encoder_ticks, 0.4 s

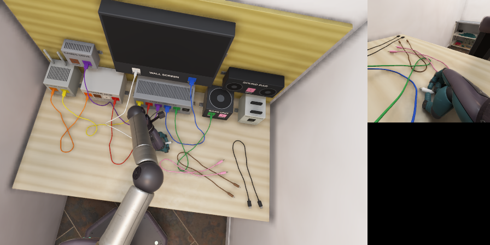R joints 19 77 39 59 109 -99 20, 590 -164 -3, 17 -52 -84, -95 -30 0, 1, tips 18 35 107, 19 58 108, 6 44 74, -10 40 66, -21 39 60. Torso joints 620. Base. Camera 309 -151 1158, 33 -6 -94, 11 -99 11
2268,2927,2490,2722,3288,919,2272,1,18,35,107,19,58,108,6,44,74,-10,40,66,-21,39,60,620,0,0,2048

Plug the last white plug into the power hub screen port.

2268,2930,2489,2719,3288,920,2271,0,20,52,95,22,41,96,6,44,71,-10,40,63,-21,39,57,620,0,0,2048
